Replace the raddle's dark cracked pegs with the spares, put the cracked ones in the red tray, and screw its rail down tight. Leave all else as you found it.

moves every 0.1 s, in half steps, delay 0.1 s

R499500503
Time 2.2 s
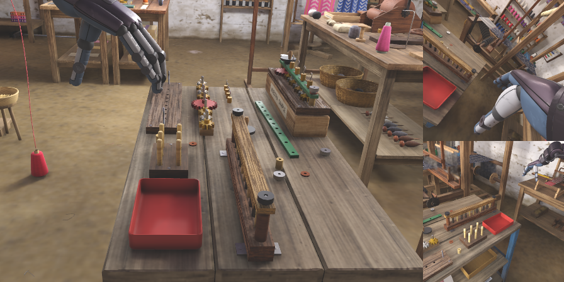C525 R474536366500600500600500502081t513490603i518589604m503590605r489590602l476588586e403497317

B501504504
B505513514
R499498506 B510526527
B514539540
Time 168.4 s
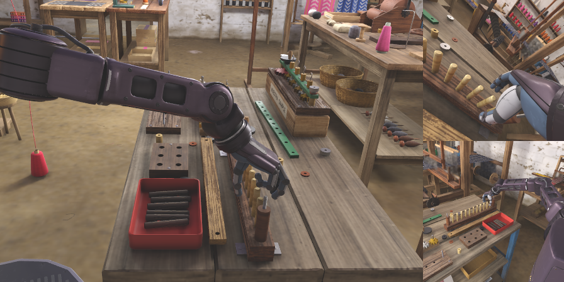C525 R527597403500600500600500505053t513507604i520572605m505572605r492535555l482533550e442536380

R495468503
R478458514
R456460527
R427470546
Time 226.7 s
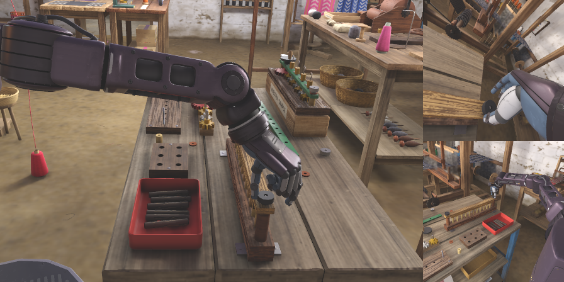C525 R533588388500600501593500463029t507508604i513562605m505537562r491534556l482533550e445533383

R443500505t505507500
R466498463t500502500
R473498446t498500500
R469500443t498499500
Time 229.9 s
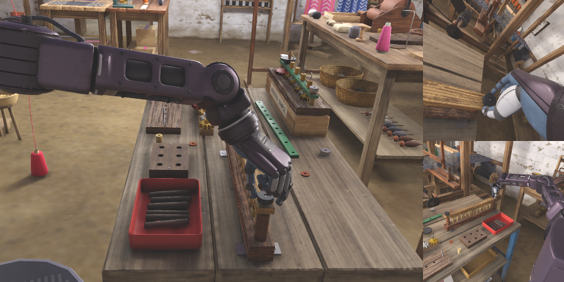C525 R528588386501600500593500464017t513519604i512560606m505537562r491534556l482533550e441533379

Rt500499500i501493500
Rt500501500i501496500
Rt500513497i502486496m500500499r500500499l500500499
R497498502500506500500t502527491i504476489m500500497r500500497l500500498
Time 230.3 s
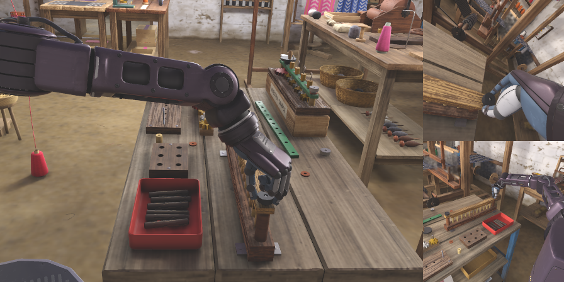C525 R528589386501600500595500469014t513519605i513555606m505537562r491534556l482533550e440533378

R497498502500518500500t503534485i506468483
R497498502500528500500m500500497l501500498
R497498502500532500500t504534485i506468483m500500497r500500498l501500498
R498498501500534500500r500500498
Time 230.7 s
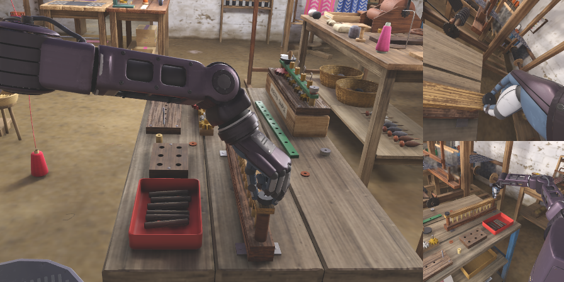C525 R528589386501600501591500458011t511522604i513554605m505537559r491534553l482533548e441533379

R498498501500534500500m500500497r500500498l500500498
R497498502500534500500
R496498501498534501500t509533485m500500498r500500498l500500498
R497498499498532501500t511533485i505468483m500500498r500500498
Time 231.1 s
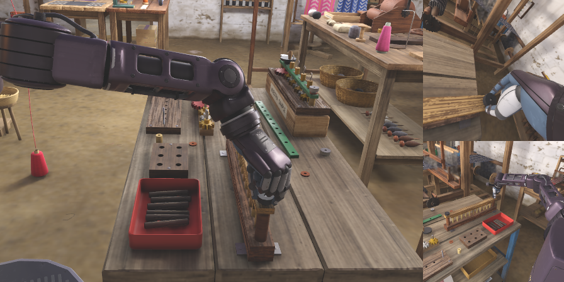C525 R528589386501600501579500439010t507523604i514554606m505537556r492533551l482533546e444532382

R496498501500528500500
R496498501500526500500t514533485m500501498r500501498l500501499
R496498501500524500500
R496498501500524500500
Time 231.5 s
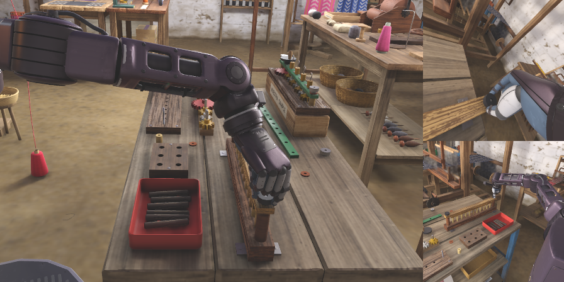C525 R528589386501600500567500426010t506523604i515553605m505537553r492534549l482534544e446532386

R496498501500524500500t516533485r500501499l500501499
R496498501500526500500
R496498501498526501500t517534484r500501499
R496498501500524500500
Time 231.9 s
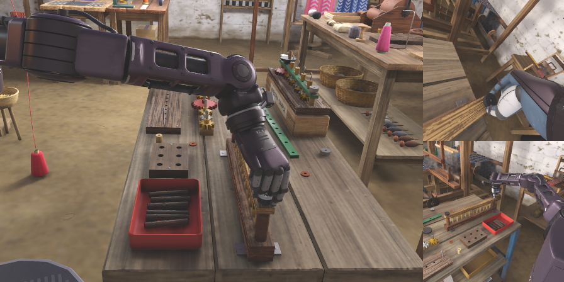C525 R528589386501600500555500416010t506523604i515553605m505538553r492535547l482535543e449532389

R496498501500524500500t518534484r500501499
R496498501500524500500
R496498501500526500500t519534484i505469484
R496498501500526500500
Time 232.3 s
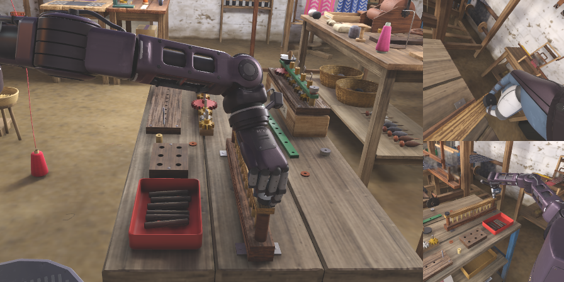C525 R528589386501600500542500409010t506523604i515553605m505538553r492536547l482535543e451532393

R496498501500526500500t520534483
R497498502500520500500
hold
hold
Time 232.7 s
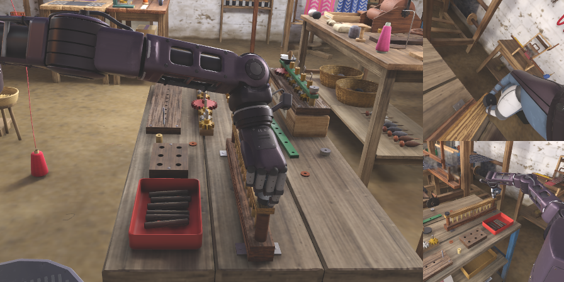C525 R528589386501600500529500404011t506522604i514553605m505538553r492536547l482535543e454533397

hold
Rt512519495i502484494
Rt500501500i500499500
Rt500498500i500502500
Rt500496500i499504500
R496498501t503490500i499510500m500499502r500500501l500500501
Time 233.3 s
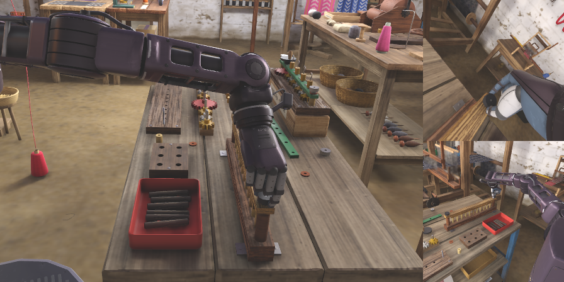C525 R528589386501600500528500404013t505521604i515555606m505538553r492536547l482535543e454533398

Rt506478500i499523499m500499506r500498505l501498502
Rt505472499i499531498m500498506r500499504l501498504
Rt504477499m500499506r500499503l500499503
Rm500500504r500500502l500500502
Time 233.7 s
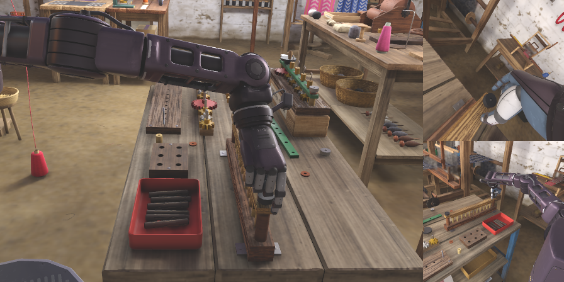C525 R528589386501600500528500404043t510502604i513577606m505536558r492534550l482533545e454533398

Rt502496499m500501503l500500503
Rt501500500r500500502l500500502
hold
Rr500500502l500500501
hold
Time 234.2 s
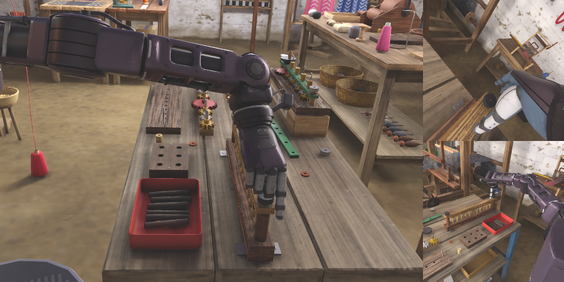C525 R528589386501600500528500404061t512489603i513590604m505537562r492534554l482533549e454533398

Rr500500502
Rl501500501
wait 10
R498496501
R498492501
R498486501
R497478502
